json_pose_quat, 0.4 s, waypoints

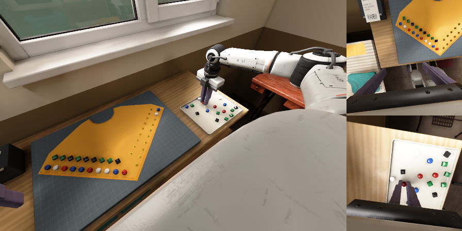R 450 -503 828, 0 -1 -100, -100 0 0, 16. L 340 230 1040, 0 0 -100, 0 -100 0, 128. Base. Camera 132 -47 1323, 52 -39 -76, -60 -80 0
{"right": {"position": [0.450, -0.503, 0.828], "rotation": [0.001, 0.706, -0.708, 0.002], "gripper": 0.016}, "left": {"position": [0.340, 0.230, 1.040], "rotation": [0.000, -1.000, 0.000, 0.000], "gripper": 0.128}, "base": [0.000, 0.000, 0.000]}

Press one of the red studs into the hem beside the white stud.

{"right": {"position": [0.460, -0.462, 0.869], "rotation": [0.001, 0.707, -0.708, 0.002], "gripper": 0.000}}
